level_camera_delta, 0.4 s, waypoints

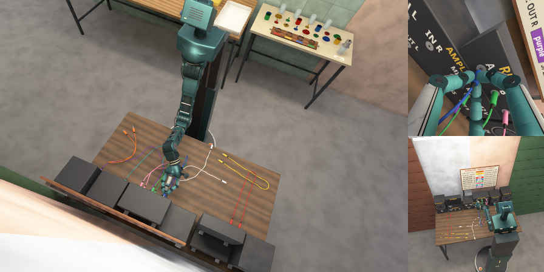R -77 1181 276, -30 38 -88, -88 -46 10, 8, tips 0 -11 151, 9 5 150, -13 7 152. Base. Camera 1374, 10 88 47, 99 -11 0

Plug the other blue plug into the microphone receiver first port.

R495502489501500500504t500519489i474490480m531486478 B500500500
